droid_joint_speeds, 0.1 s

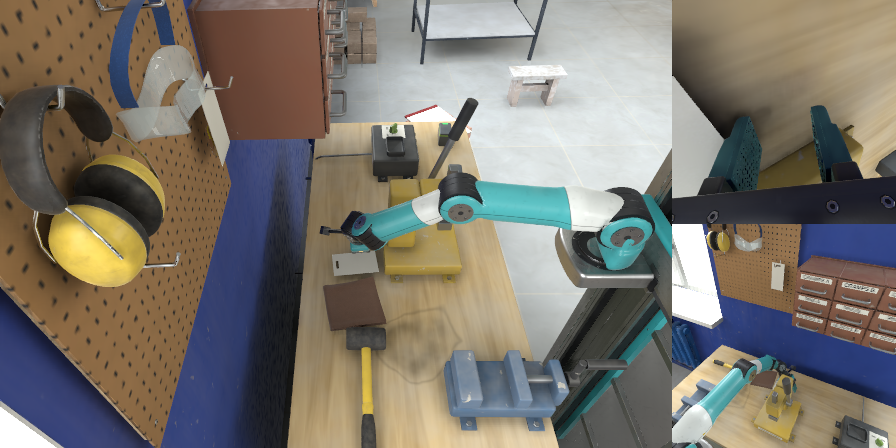R joints 6 79 53 42 41 142, 796 -308 33, -8 -50 -86, 5 -87 49, 44. Torso joints 796. Camera 813 630 1090, 4 -69 -72, -100 -2 -4

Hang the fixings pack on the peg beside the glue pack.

[-0.01, -0.09, 0.18, -0.26, -0.01, 0.21, 0.53, 0.001]
